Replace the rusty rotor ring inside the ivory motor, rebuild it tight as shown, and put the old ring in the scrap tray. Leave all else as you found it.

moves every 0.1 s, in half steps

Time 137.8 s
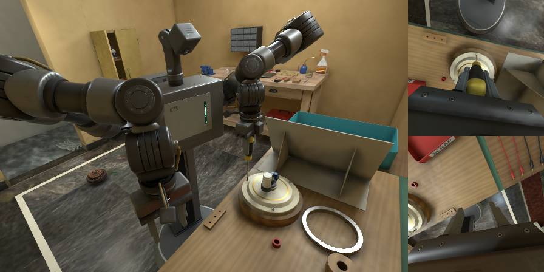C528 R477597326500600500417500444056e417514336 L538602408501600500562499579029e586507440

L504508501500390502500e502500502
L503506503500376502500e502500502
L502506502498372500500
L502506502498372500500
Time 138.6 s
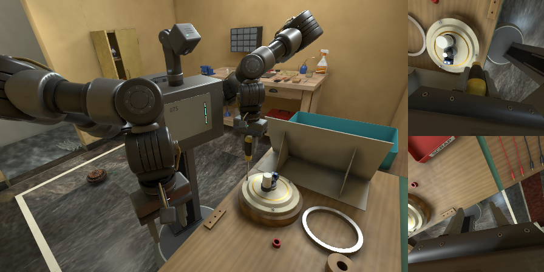C528 R477597326500600500417500444056e417514336 L539602409500600500417500556029e586506442

L500506500498372500500
L500506500498372500500e496498499
L500506500498372500500
L500506500498372500500e494494501
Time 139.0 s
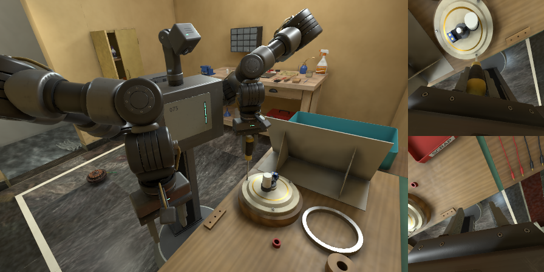C528 R477597326500600500417500444056e417514336 L538602410500600500403500474029e585505442

L500506500498372500500
L500506498498372500500
L498506498500372500500e493496496
L500506498500372500500
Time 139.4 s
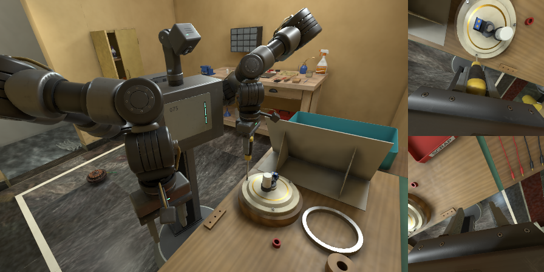C528 R477597326500600500417500444056e417514336 L538602410500600500456500410029e585505442

L500506498500372498500
L500506498500372498500e493498496
L500506498500372498500
L502506498500372500500
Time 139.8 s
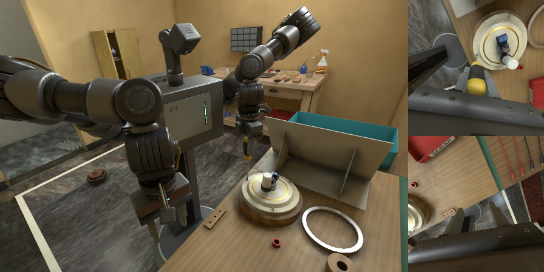C528 R477597326500600500417500444056e417514336 L537602409500600500539500408029e584504442

L502504498500380500500e496496499
L502496498500420500500
L502486500500472498500
L500486502500542498500
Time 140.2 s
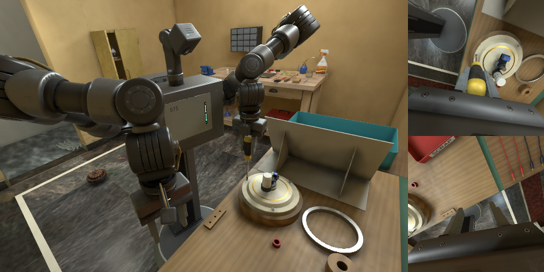C528 R478597326500600500417500444056e417514336 L538601409500600500581500442029e583502443

L499490504500594500500
L499498504500624500500e503502503
L502500502500630500500
L502500500500632500500
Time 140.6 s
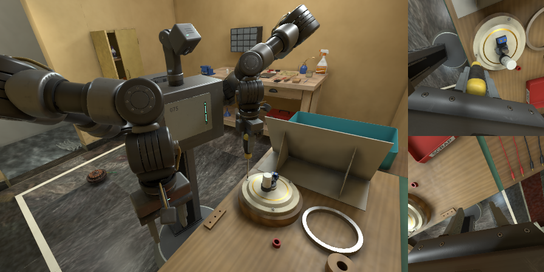C528 R478597326500600500417500444056e417514336 L538600410500600500522500402029e583503444

L502498502500632500500e504502501
L503500503500632500500
L503500503500632500500e502500500
L502500500500632500500
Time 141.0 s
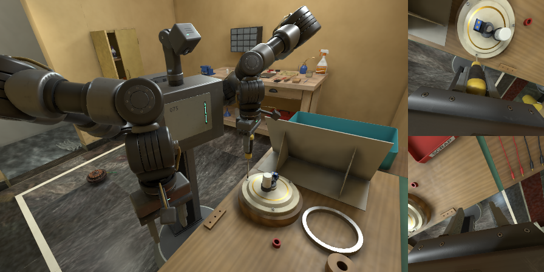C528 R477597326500600500417500444056e417514336 L538600410500600500437500422029e585503444

L502498498500632500500e500502500
L502500498500632500500
L502500498500632500500e502502500
L502500498500634500500
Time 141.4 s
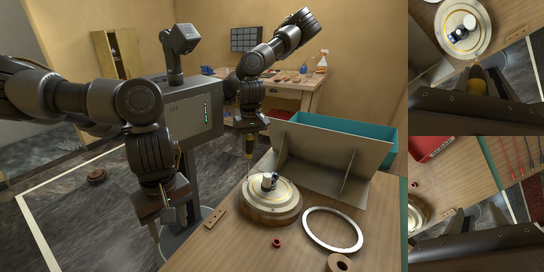C528 R477597326500600500417500444056e417514336 L539600410500600500400500500029e585504444

L500498498500632500500
L500500498500632500500e500502498
L500500498500632500500
L498500498500632500500
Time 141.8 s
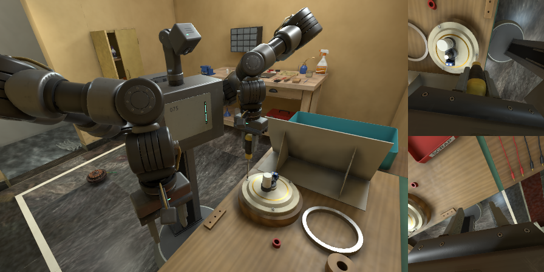C528 R477597326500600500417500444056e417514336 L539600409500600500438500579029e586505443

L498498498500632500500e498502498
L498500498500632500500
L498500498500632500500
L496500499500632500500e498502498
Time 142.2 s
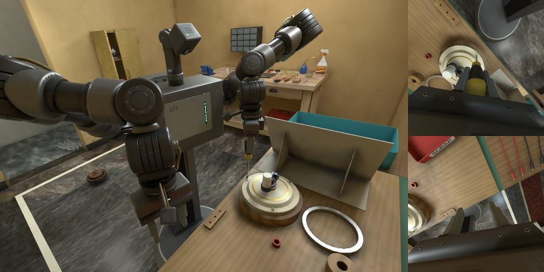C528 R477597326500600500417500444056e417514336 L538600409500600500523500597029e586506442

L498500500500624498500
L498510500500582498500
L498518502502532500500
L502516500500482500500
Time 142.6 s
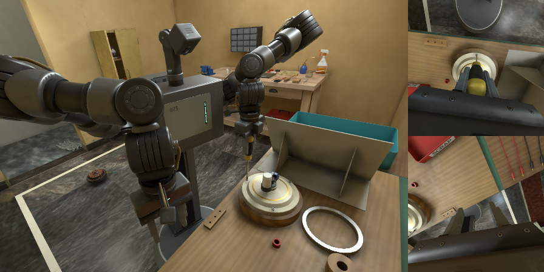C528 R477597326500600500417500444056e417514336 L538601408501600500573500569029e586507441

L502508500500456500500
L502506500500462502500
L502506500500480500500
hold
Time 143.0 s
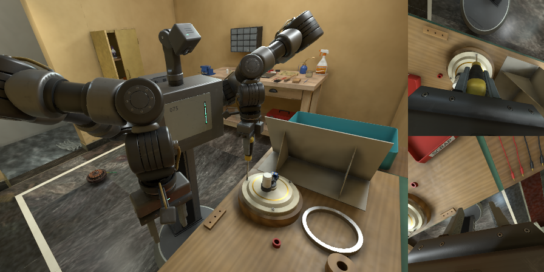C528 R477597326500600500417500444056e417514336 L538602408501600500557500582029e586507441

hold
hold
L502506500500452502500e500498502
L504506501500404502500
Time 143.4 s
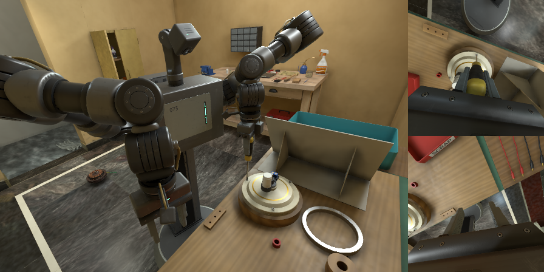C528 R477597326500600500417500444056e417514336 L538602408501600500549500587029e586507441

L503506503500376500500
L502506502500374500500e500500502
L502506502500372500500
L502506502498372500500
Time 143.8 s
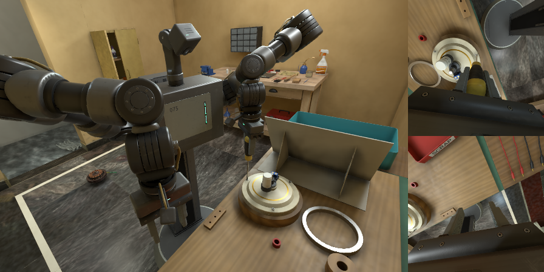C528 R477597326500600500417500444056e417514336 L539602409500600501467500595029e586506442

L501506504498372500500e500498502
L502506502498372500500
L500506502498372500500e496496499
L500506502500372500500
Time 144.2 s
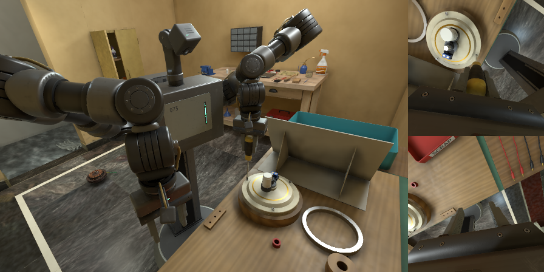C528 R477597326500600500417500444056e417514336 L539602410500600500407500538029e585505442

L500506502498372500500e496496499
L500506500498372500500
L500506500498372500500e492496498
L498506500500370500500
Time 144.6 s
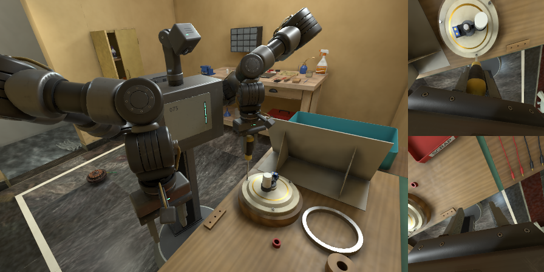C528 R477597326500600500417500444056e417514336 L538602410500600500411500455029e585505443

L498506498500372500500e490494498
L498506498500372498500
L500506498498372498500
L500506498498372498500e495498497
